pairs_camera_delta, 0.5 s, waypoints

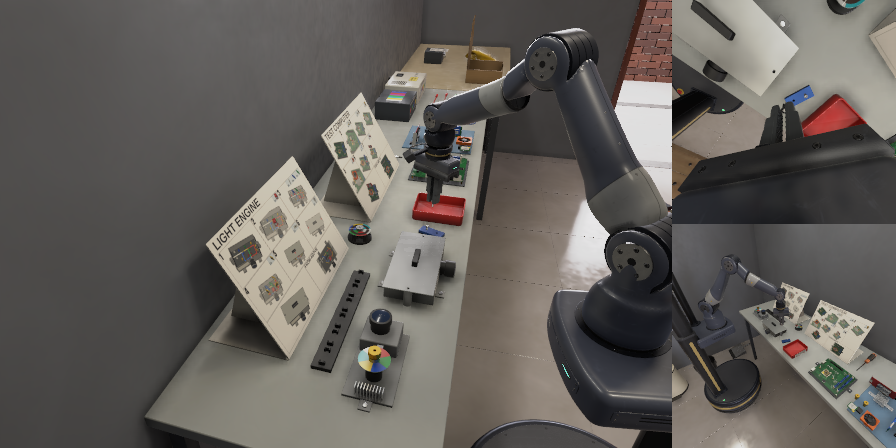R 259 -70 1275, 2 85 53, -64 -40 66, 8. Base. Camera 771, -2 -85 -53

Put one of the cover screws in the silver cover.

position x=-17 y=+17 z=-14 rotation rx=-0.8 ry=-35.8 rz=-22.6 grip=-8 | base forward=+0 left=+0 turn_left=+0.0
